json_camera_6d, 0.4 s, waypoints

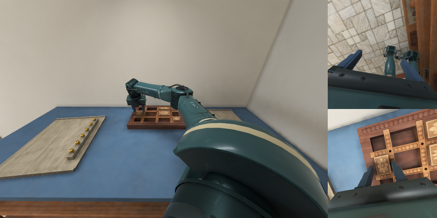R -169 7 781, 0 65 76, 100 1 0, 50. L -379 365 3, -1 87 50, 54 -41 73, 110. Base. Head -57 30. Camera 466, 0 -87 -50
{"right": {"position": [-0.169, 0.007, 0.781], "rotation": [0.006, -0.762, 0.648, 1.000, 0.006, -0.002], "gripper": 0.050}, "left": {"position": [-0.379, 0.365, 0.003], "rotation": [-0.841, -0.277, 0.465, 0.541, -0.413, 0.732], "gripper": 0.110}, "base": [0.000, 0.000, 0.000], "head": [-0.999, 0.522]}

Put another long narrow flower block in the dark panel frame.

{"right": {"position": [-0.039, -0.001, 0.736], "rotation": [0.066, -0.697, 0.714, 0.998, 0.035, -0.058], "gripper": 0.085}, "left": {"position": [-0.379, 0.365, 0.003], "rotation": [-0.841, -0.277, 0.465, 0.541, -0.413, 0.732], "gripper": 0.110}, "base": [0.000, 0.000, 0.000], "head": [-0.996, 0.520]}
